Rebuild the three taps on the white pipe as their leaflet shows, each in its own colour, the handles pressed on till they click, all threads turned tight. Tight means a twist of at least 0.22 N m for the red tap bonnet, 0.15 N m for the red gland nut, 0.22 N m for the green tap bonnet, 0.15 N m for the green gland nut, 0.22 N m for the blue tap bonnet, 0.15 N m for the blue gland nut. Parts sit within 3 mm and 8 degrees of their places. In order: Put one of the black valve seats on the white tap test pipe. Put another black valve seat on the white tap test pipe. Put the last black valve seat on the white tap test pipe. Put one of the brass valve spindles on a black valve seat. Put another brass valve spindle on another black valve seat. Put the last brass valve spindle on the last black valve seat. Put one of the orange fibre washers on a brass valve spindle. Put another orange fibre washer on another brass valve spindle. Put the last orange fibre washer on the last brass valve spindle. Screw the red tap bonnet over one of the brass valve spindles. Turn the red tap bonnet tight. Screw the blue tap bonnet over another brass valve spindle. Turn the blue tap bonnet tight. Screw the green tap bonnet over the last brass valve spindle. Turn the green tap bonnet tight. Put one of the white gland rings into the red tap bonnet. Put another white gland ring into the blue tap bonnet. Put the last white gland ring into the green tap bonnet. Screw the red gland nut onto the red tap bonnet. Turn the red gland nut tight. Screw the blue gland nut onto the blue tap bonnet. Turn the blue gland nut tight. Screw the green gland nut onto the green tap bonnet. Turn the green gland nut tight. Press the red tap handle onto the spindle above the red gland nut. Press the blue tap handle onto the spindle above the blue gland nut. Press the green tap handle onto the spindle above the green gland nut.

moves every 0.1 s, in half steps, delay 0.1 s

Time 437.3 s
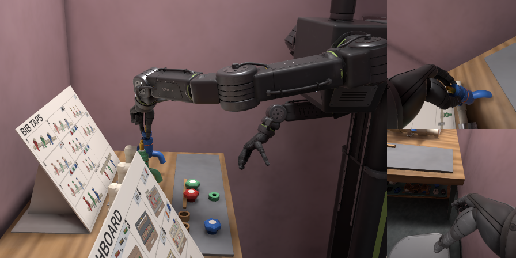C519 R560646582508584447412531536081t513490603i518589604m503590605r489590602l476588586e651587598 L469605546500600498526498403023t513480605i520443606m505444605r492466548l482467544e529551475

L506500499504576499500
Lt498485496i499511497m500508497l500499500e502482579
Lt499494499i500504499m500503499
Lt501500500i500499500m500499500l500501500
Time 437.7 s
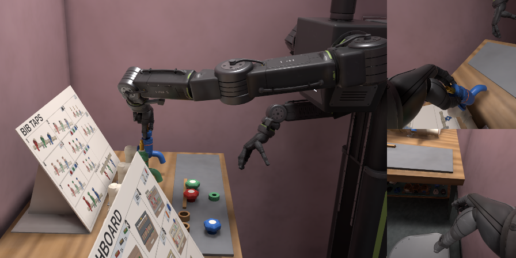C519 R560647582508584446412531536081t513490603i518589604m503590605r489590602l476588586e651587598 L469605546500600500486500401023t512480605i520444606m505444605r492465548l482466543e529551492

L501498496500476500500t502501500i500498500m500499500l500501500
L502498498500446500500t501501500i499498500m500499500
L504498497500420500500t501502500i500498500m500498500
L505498497502402500500t501504500i500495500m500495500e500474390
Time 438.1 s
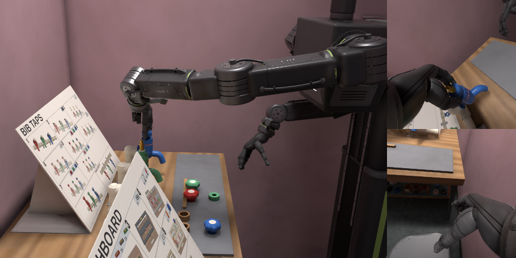C519 R560647582508584446412531536081t513490603i518589604m503590605r489590602l476588586e651587598 L468605546500600499502499400028t513482605i520440606m505442606r492465548l482466543e529551487

L506498499502390500500t500503500r500501504l500500501
L506498501504382499500t499501500r500501503l500501504
L509500502504380501500i500500499e497456476
L507498503504378501500r500500504e498482500
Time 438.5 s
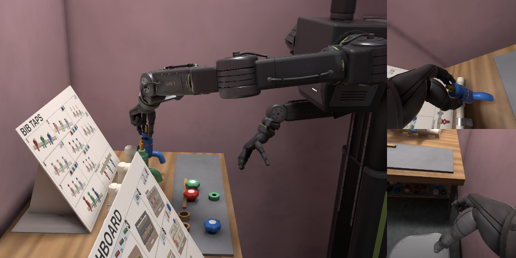C519 R560646582508584447412531536081t513490603i518589604m503590605r489590602l476588586e651587598 L469605545501600498559498419035t513485605i520436606m505437606r492466551l482467545e529544473

L502496502505370503500
L498494500503360504500t500497500i500502500m500503500r499500504l501500503
L496496501501352504500t500494500i500504501m500506500
L498494500499354504500
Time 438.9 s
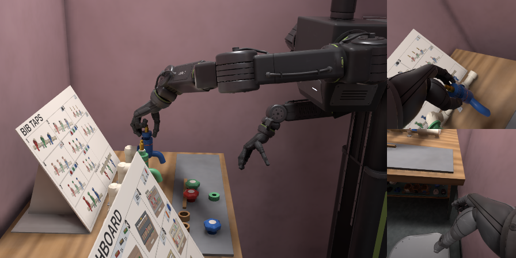C519 R560646582508584447412531536081t513490603i518589604m503590605r489590602l476588586e651586598 L469605545502600500598498479032t513483605i520438605m505439606r492466555l482468549e528542475

L500496500499390504500t500498500i500505500m500506500
Lt501499500i500507500m500506500e503520555
Li500507500m500506500
Li499506499m500501499
